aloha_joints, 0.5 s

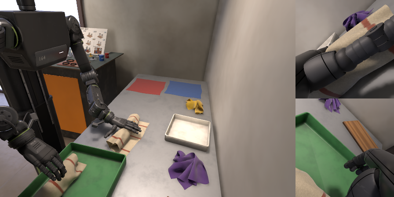R joints 63 92 -101 124 31 -36 64, 376 -376 932, -5 0 -100, 100 0 -5, 81, tips 12 -11 103, 18 86 105, 3 89 105, -11 90 102, -24 88 86. L joints 13 5 -56 79 -43 -55 76, 484 -24 794, 36 0 -93, -93 0 -36, 81, tips 102 -1 26, 22 -119 83, 4 -129 85, -14 -120 84, -32 -104 70. Torso joints 829. Base. Camera 755 -643 1383, -22 85 -48, 97 26 3
[0.225, 0.086, -0.979, 1.375, -0.745, -0.964, 1.329, 1.00, 0.102, -0.001, 0.026, 0.022, -0.119, 0.083, 0.004, -0.129, 0.085, -0.014, -0.120, 0.084, -0.032, -0.104, 0.070, 1.092, 1.613, -1.765, 2.171, 0.533, -0.626, 1.117, 1.00, 0.012, -0.011, 0.103, 0.018, 0.086, 0.105, 0.003, 0.089, 0.105, -0.011, 0.090, 0.102, -0.024, 0.088, 0.086, 0.829, 0.000, 0.000, 0.000]

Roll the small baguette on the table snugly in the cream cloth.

[0.255, 0.070, -0.965, 1.324, -0.697, -0.944, 1.306, 1.00, 0.102, 0.000, 0.027, 0.022, -0.119, 0.083, 0.004, -0.128, 0.086, -0.014, -0.120, 0.084, -0.032, -0.103, 0.072, 1.093, 1.611, -1.764, 2.169, 0.538, -0.627, 1.114, 1.00, 0.012, -0.011, 0.103, 0.018, 0.089, 0.104, 0.003, 0.090, 0.105, -0.011, 0.090, 0.102, -0.024, 0.088, 0.086, 0.829, 0.000, 0.000, 0.000]
